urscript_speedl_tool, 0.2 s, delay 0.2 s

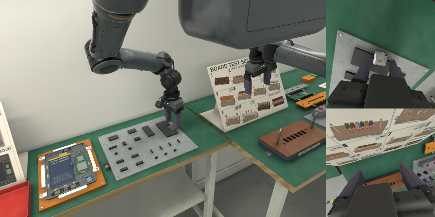R 393 413 881, 18 98 10, 89 -20 42, 94. L 14 548 836, 0 100 0, 66 0 -75, 48. Base. Camera 587, -3 49 87, 100 6 0

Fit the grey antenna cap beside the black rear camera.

speedl(in_tool([0.000, 0.000, 0.000, 0.00, 0.00, 0.00]), a=5) # right
rq_move(0) # right
speedl(in_tool([0.004, -0.001, 0.031, 0.00, 0.00, 0.00]), a=5) # left
rq_move(124) # left
set_base([0.000, 0.000, 0.00])
